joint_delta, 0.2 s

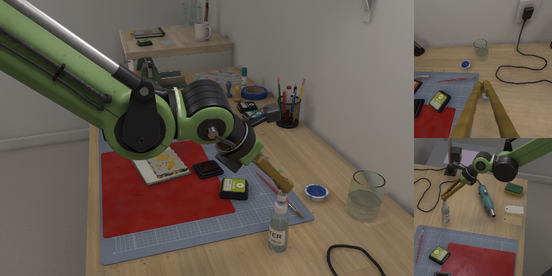R joints -42 29 132 14 51 157, 648 602 932, 33 56 -76, 86 -51 0, 0. Torso joints 177. Camera 820 23 1349, -45 76 -47, 87 50 -2

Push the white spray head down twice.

R501478480501501498539
